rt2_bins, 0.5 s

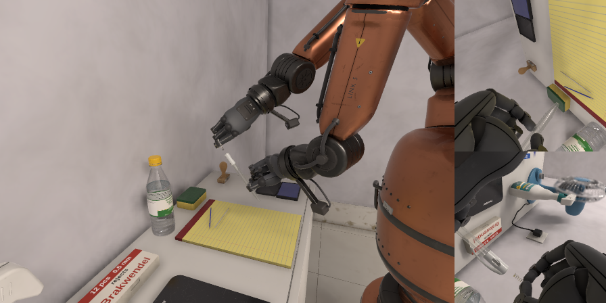R 567 236 266, 74 -11 -67, 9 99 -6, 0, tips 15 33 90, 16 44 92, 5 38 54, -9 36 48. L 506 228 172, 84 22 -50, -19 98 11, 1, tips 15 -28 91, 15 -47 92, 6 -36 60, -9 -34 54. Camera 350 711 425, 36 -88 -32, -93 -37 -3

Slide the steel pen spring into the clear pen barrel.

0 128 127 125 128 142 128 255 128 128 128 128 128 128 128 128 128 128 128 128 128 128 128 128 128 128 255 128 128 128 128 128 128 128 128 128 128 128 128
